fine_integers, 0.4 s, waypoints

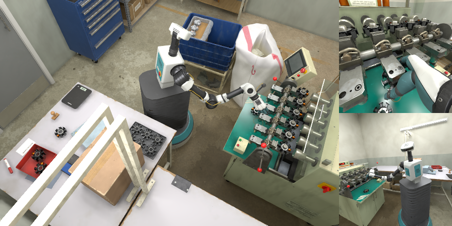R 637 -525 898, 58 -10 -80, -8 -99 7, 95, tips 15 -8 124, 21 101 125, 4 103 126, -12 103 121, -28 100 104. Base. Camera -397 -1249 2469, 17 50 -85, 95 -32 0
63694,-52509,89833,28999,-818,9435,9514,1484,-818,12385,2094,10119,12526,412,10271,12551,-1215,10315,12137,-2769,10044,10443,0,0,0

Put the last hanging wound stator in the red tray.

63697,-52514,89828,28999,-819,9433,6769,1621,3063,12396,2068,7987,12684,414,8976,12537,-1214,9282,12130,-2775,9399,10705,-3,3,1
